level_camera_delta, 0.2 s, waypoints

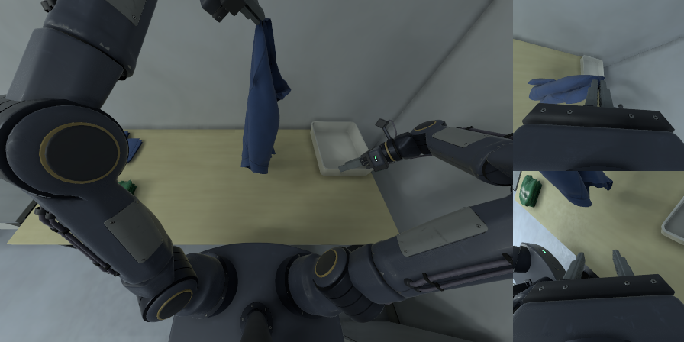R 317 488 360, -60 78 17, 70 40 60, 53. L 2 116 510, 57 60 56, 78 -61 -14, 4. Base. Head 0 55. Camera 821, 0 82 57, 100 0 0

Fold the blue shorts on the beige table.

R521495491502497491494 L520497518504497498499 B500500500 E500500
